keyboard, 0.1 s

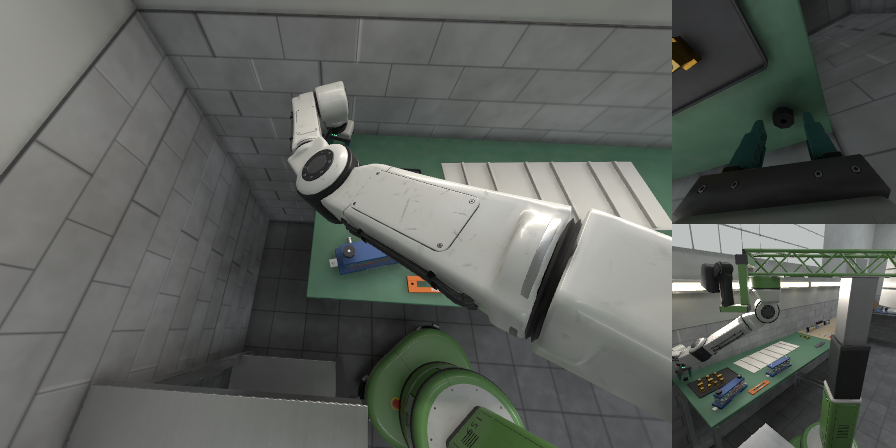R 13 604 574, 9 96 28, -95 0 31, 52. Base. Head -37 66. Camera 1491, 0 91 41, 100 0 0

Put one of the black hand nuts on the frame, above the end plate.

> f5 x32
